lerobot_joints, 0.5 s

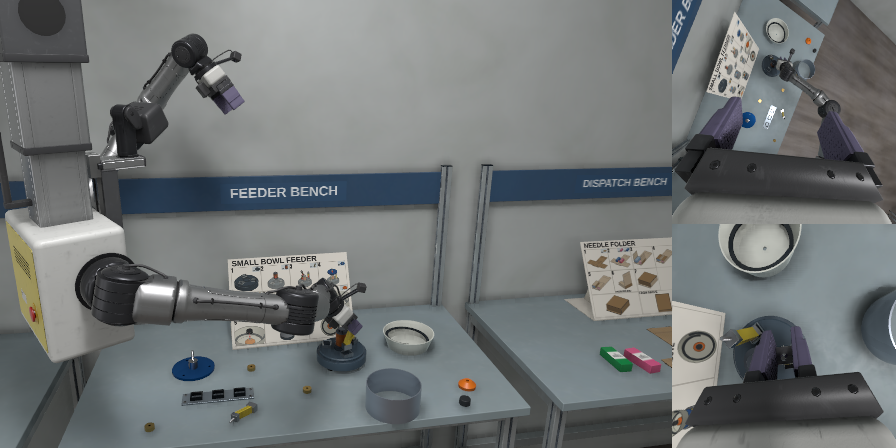R joints 76 24 -97 68 41 -57 -103, 733 -186 140, 64 -14 -75, -22 -98 0, 20. L joints 134 18 -71 71 105 -99 52, 470 45 803, 50 -32 -80, -27 -94 20, 94. Torso joints 451. Base. Camera -278 -1267 922, 62 72 -29, 76 -65 2
{"right_j1.pos": 75.8, "right_j2.pos": 24.4, "right_j3.pos": -97.1, "right_j4.pos": 67.9, "right_j5.pos": 40.7, "right_j6.pos": -56.6, "right_j7.pos": -103.1, "right_grip.pos": 21, "left_j1.pos": 134.5, "left_j2.pos": 18.4, "left_j3.pos": -71.4, "left_j4.pos": 70.9, "left_j5.pos": 104.9, "left_j6.pos": -99.4, "left_j7.pos": 51.6, "left_grip.pos": 100, "t1.pos": 451.3, "forward.pos": 0.0, "left.pos": 0.0, "turn_left.pos": 0.0}

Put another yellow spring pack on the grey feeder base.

{"right_j1.pos": 74.2, "right_j2.pos": 23.8, "right_j3.pos": -97.4, "right_j4.pos": 66.2, "right_j5.pos": 39.5, "right_j6.pos": -55.0, "right_j7.pos": -102.6, "right_grip.pos": 0, "left_j1.pos": 134.5, "left_j2.pos": 18.4, "left_j3.pos": -71.4, "left_j4.pos": 70.9, "left_j5.pos": 104.9, "left_j6.pos": -99.4, "left_j7.pos": 51.6, "left_grip.pos": 100, "t1.pos": 451.3, "forward.pos": 0.0, "left.pos": 0.0, "turn_left.pos": 0.0}
